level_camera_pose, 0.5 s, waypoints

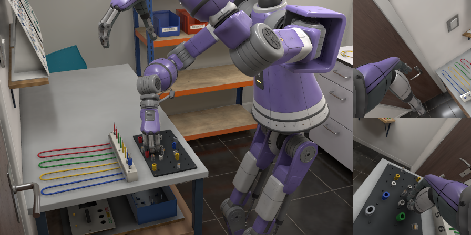R -83 757 1269, 0 100 0, 3 0 -100, 3, tips 15 38 124, 24 56 126, 6 57 125, -10 40 64. L -113 277 968, 0 100 0, 94 0 35, 96, tips 15 12 123, 21 -106 124, 4 -106 125, -13 -107 122. Base. Camera 773, 0 45 89, 100 1 0
R479689567500600500503500400003t500500500i500500500m500500500r500500500 L472569492500600500594500535096t500500500i500500500m500500500r500500500 B500500500

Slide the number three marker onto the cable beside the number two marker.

R477677565500600500468500405000t501508497i499495498m500496498r500500496
